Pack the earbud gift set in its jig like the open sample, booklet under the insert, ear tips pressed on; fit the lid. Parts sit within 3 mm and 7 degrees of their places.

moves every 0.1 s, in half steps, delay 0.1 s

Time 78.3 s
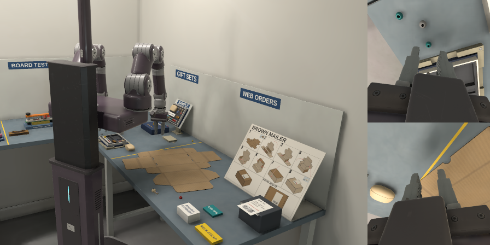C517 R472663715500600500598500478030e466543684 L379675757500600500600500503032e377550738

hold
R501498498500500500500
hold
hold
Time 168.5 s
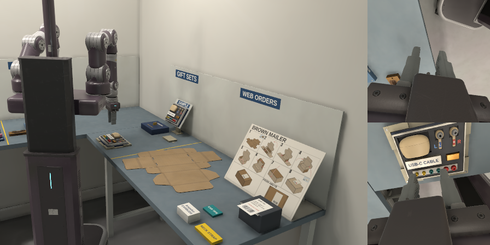C517 R399654734500600500552500415037e398527726 L311652741500600500514500401030e311524743

R570492576
R576496584501500498500
R581500585
R579502583
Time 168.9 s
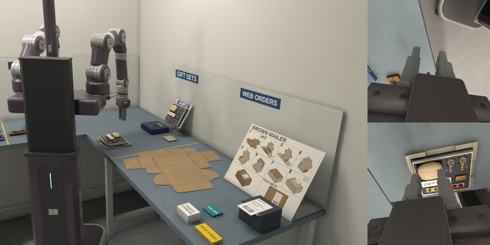C517 R413652750499600499552500415030e409527735 L311652741500600500514500401030e311524743

R578506585
R577508587
R577512587
R577516587
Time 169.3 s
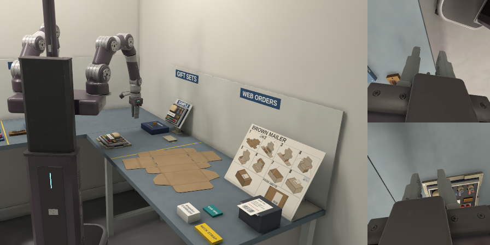C517 R430654769499600499552500415030e418534741 L311652741500600500514500401030e311524743

R575518585
R574520584
R570524579502500497500
R562524570
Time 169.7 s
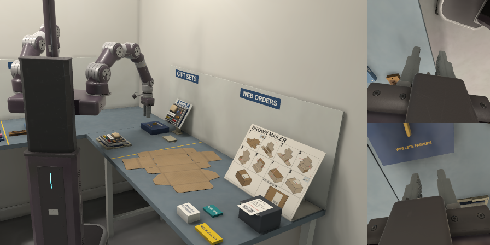C517 R447658788498600499552500415030e426548748 L311652741500600500514500401030e311524743

R544518550
R526512531501500498500
R510504513
hold
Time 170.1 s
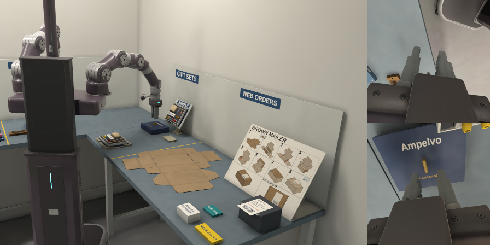C517 R457663799499600499553500415030e431562752 L311652741500600500514500401030e311524743

hold
hold
hold
hold
hold
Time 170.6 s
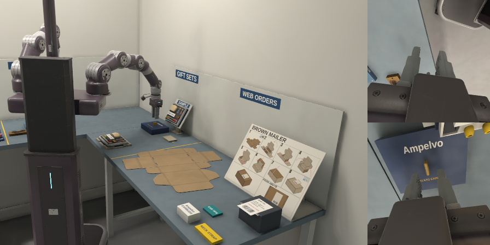C517 R458663800499600500553500415030e431563752 L311652741500600500514500401030e311524743

R496496499
hold
hold
hold
R497522500501500498484
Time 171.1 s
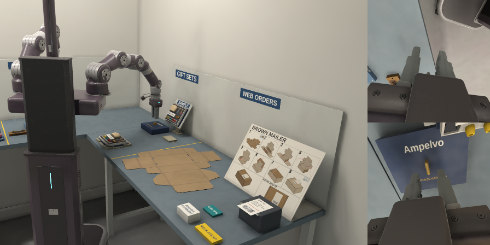C517 R457663800499600500553500415030e430563752 L311652741500600500514500401030e311524743

R496548502
R496556499
R497546500
R498530499
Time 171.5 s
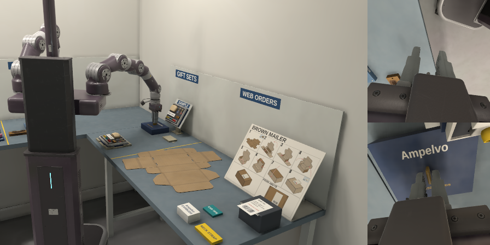C517 R457673800500600500553500415014e430571753 L311652741500600500514500401030e311524742

R498512499
hold
hold
R498498496500500500486
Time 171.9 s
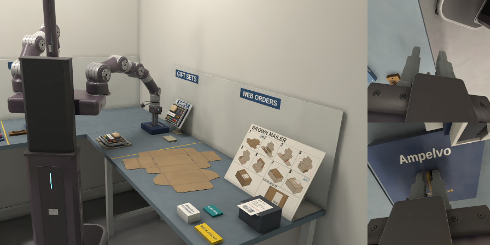C517 R457676801500600500553500415014e430575753 L311652741500600500514500401030e311524743

hold
hold
R498498499
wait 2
R498486499
R497474498
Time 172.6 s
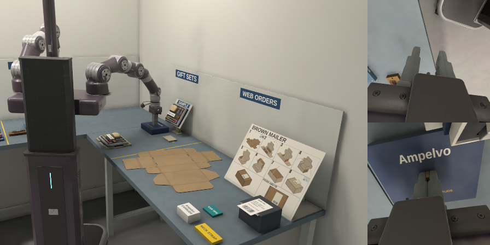C517 R457676801500600500553500415005e430575753 L311652741500600500514500401030e311524743

R491468493
R481464485
R456456465
R430450447
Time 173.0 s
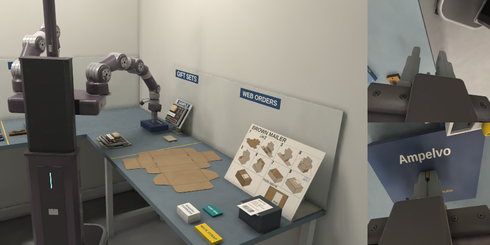C517 R455670799500600500553500415005e430567753 L311652741500600500514500401030e311524743

R410452431
R400460423
R394470421
R393478420
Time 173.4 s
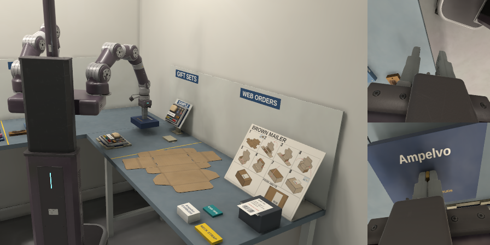C517 R438661786501600501552500415005e421547749 L311652741500600500514500401030e311524743

R392484417
R392488417
R391494418
R393500420
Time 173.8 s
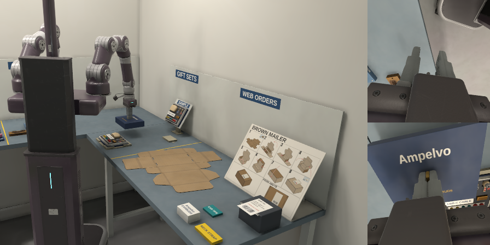C517 R415657769501600500552500415005e408535743 L311652741500600500514500401030e311524743

R399506422
R409512428500500503500
R434514448e452508483 Le502500501
R459512468
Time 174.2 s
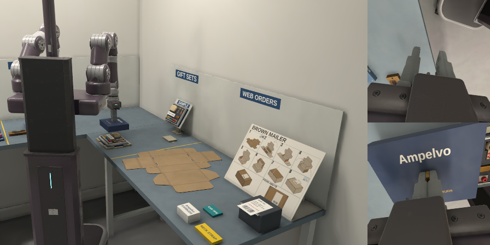C517 R394658753501600500552500415005e394532740 L311652741500600500514500401030e311524743

R480506484
hold
hold
hold
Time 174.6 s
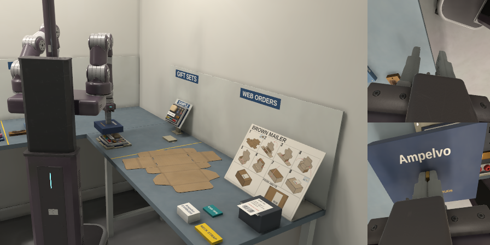C517 R389660749500600500552500415005e390534738 L311652741500600500514500401030e311524743

hold
R507500488e506498518 Le498500499
R517500475500500503500e517496524 Le497500498
R528498458e532496508
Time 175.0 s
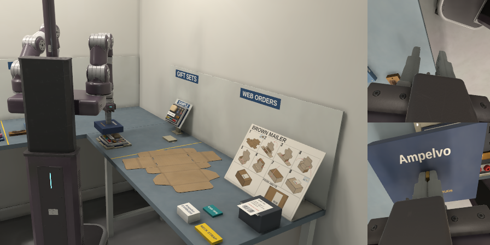C517 R390660748500600500552500415005e390533740 L311652741500600500514500401030e311524743

R535498446501500506500e545498492 Le500500500
R540498440501500506500
R539498441501500506500
R532496454499500504500
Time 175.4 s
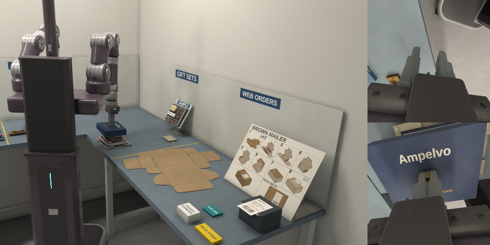C517 R397660738496600501552503415005e400533739 L311652741500600500514500401030e311524742

R521500468
R510520485
R502538494
R498534499
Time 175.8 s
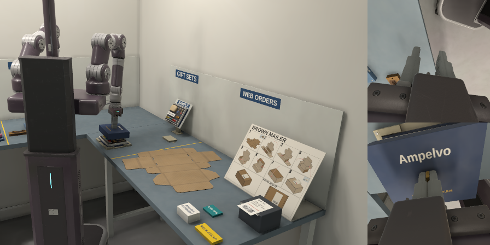C517 R402662731493600500552504415005e407535737 L311652741500600500514500401030e311524742

R498522499
R496512499
R493506499
R491506498500500497500
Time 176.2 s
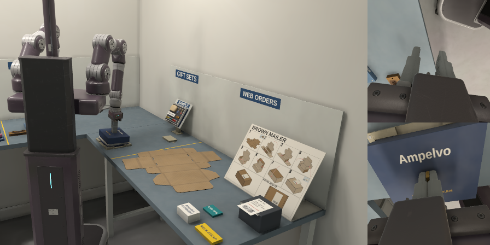C517 R401668731494600500552504415005e408541739 L311652741500600500514500401030e311524742

R493508499499500494500
R494510501499500492500
R494512498498500493500
R497508498
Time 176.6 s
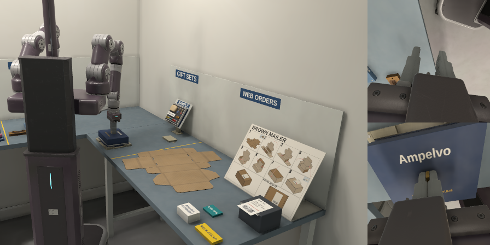C517 R400670731498600500552501415005e403543740 L311652741500600500514500401030e311524742

R500504497
R500504497500500500500
R500506497
hold
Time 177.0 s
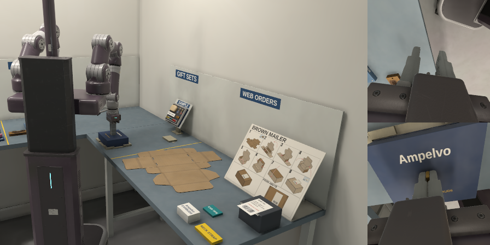C517 R400671731500600500552500415005e402545740 L311652741500600500514500401030e311524742

hold
hold
R500506497500500500510
R500506497500500500507
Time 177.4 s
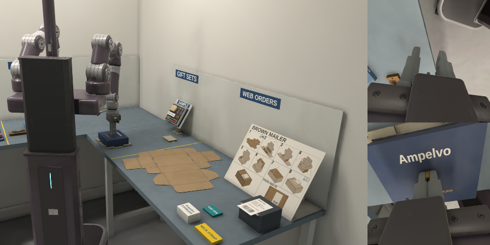C517 R400672731500600500553500415005e402545740 L311652741500600500514500401030e311524742

hold
hold
R501498498
R501476498
R506448499
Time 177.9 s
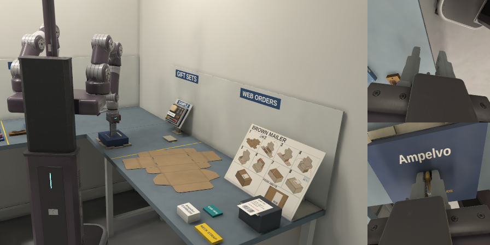C517 R400671731500600500553500415012e402545740 L311652741500600500514500401030e311524742

R534424499
R568414501500500500538
R601436501
R611468502e586470469 Le498500499
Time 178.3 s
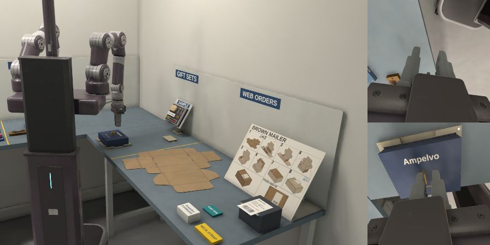C517 R410656731500600501552501415029e408530732 L311652741500600500514500401030e311524742

R573488502e557490492 Le498500496
R524496501
R502498501
hold
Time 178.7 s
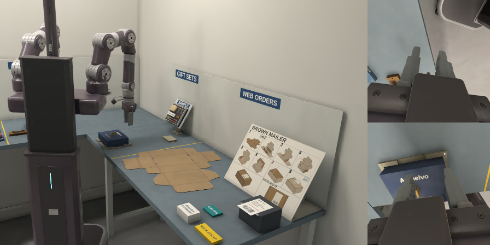C517 R423654732500600500552500415050e420526728 L311652741500600500514500401030e311524742

hold
hold
hold
hold
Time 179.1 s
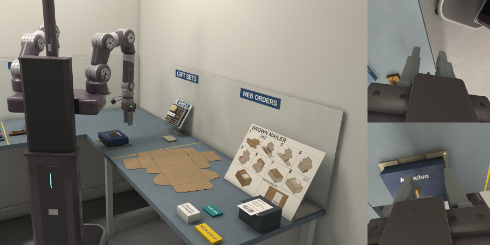C517 R423654732500600500553500415050e420527728 L311652741500600500514500401030e311524742

hold
hold
hold
hold
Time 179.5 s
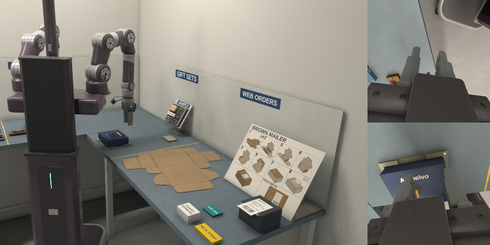C517 R423654732500600500553500415050e420527728 L311652741500600500514500401030e311524742

hold
hold
hold
hold
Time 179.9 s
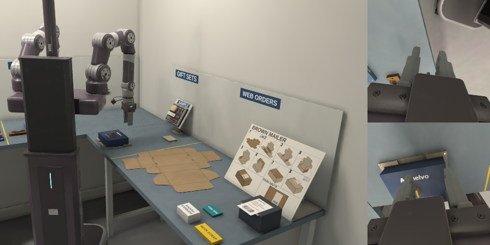C517 R423654732500600500553500415050e420527728 L311652741500600500514500401030e311524742

done
